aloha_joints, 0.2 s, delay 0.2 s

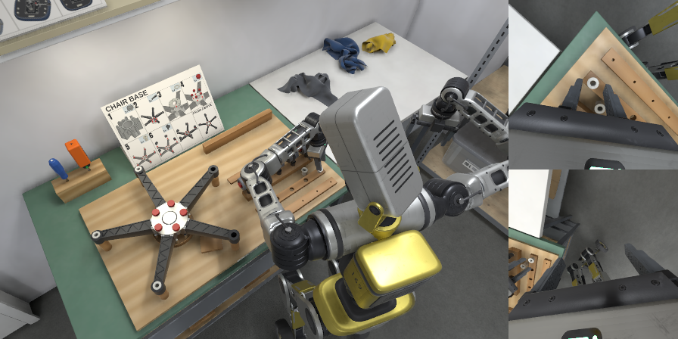R joints 134 89 -109 122 -76 110 -110, 300 -380 257, 0 0 -100, -57 -82 0, 110. L joints 70 2 -74 73 80 -91 -64, 426 -81 81, -17 -19 -97, -74 67 0, 39. Torso joints 377. Base. Camera -231 401 1124, 55 -18 -81, -31 -95 -1
[1.220, 0.040, -1.298, 1.282, 1.392, -1.592, -1.120, 0.36, 2.334, 1.560, -1.902, 2.133, -1.322, 1.928, -1.913, 1.00, 0.377, 0.000, 0.000, 0.000]

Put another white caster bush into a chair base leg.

[1.184, 0.042, -1.315, 1.264, 1.367, -1.556, -1.145, 0.36, 2.333, 1.560, -1.902, 2.133, -1.321, 1.928, -1.913, 1.00, 0.377, 0.000, 0.000, 0.000]
